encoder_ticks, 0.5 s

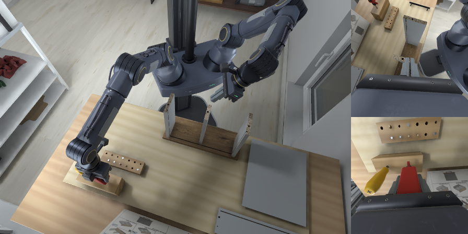R joints 22 46 -36 48 11 71 -9, 515 -610 170, 8 -8 -99, 61 79 -1, 42. L joints -8 40 41 75 -9 74 -69, 430 -98 338, -20 -51 -83, -91 42 -4, 3. Torso joints 560. Base. Camera 818 -393 988, -48 17 -86, 35 94 -2
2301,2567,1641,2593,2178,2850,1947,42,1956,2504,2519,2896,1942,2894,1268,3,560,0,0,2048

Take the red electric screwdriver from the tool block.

2299,2540,1641,2505,2168,2958,1957,32,1979,2423,2545,3043,1858,2821,1133,40,560,0,0,2048
